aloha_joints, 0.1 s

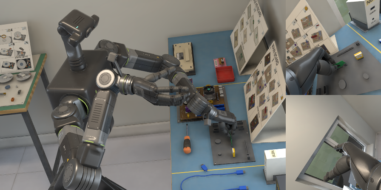R joints 93 61 -43 129 -140 90 -33, 457 -268 651, 87 49 1, 49 -87 -5, 96, tips 15 -12 123, 21 106 124, 4 106 125, -13 107 122, -28 104 102. L joints 52 32 -73 94 15 -76 82, 544 158 48, 11 1 -99, -95 -30 -11, 0, tips 15 -40 124, 17 -52 125, 6 -44 71, -10 -40 63, -21 -39 57. Torso joints 352. Base. Camera 751 -1354 1435, -29 76 -59, 96 24 -16
[0.899, 0.567, -1.267, 1.636, 0.262, -1.328, 1.430, 0.00, 0.015, -0.040, 0.124, 0.017, -0.052, 0.125, 0.006, -0.044, 0.071, -0.010, -0.040, 0.063, -0.021, -0.039, 0.057, 1.631, 1.072, -0.747, 2.253, -2.446, 1.565, -0.572, 1.00, 0.015, -0.012, 0.123, 0.021, 0.106, 0.124, 0.004, 0.106, 0.125, -0.013, 0.107, 0.122, -0.028, 0.104, 0.102, 0.352, 0.000, 0.000, 0.000]

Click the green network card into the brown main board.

[0.899, 0.567, -1.267, 1.637, 0.262, -1.329, 1.430, 0.00, 0.016, -0.049, 0.120, 0.018, -0.041, 0.121, 0.006, -0.044, 0.068, -0.010, -0.040, 0.060, -0.020, -0.039, 0.055, 1.631, 1.072, -0.747, 2.253, -2.446, 1.565, -0.572, 1.00, 0.015, -0.012, 0.123, 0.021, 0.106, 0.124, 0.004, 0.106, 0.125, -0.013, 0.107, 0.122, -0.028, 0.104, 0.102, 0.352, 0.000, 0.000, 0.000]
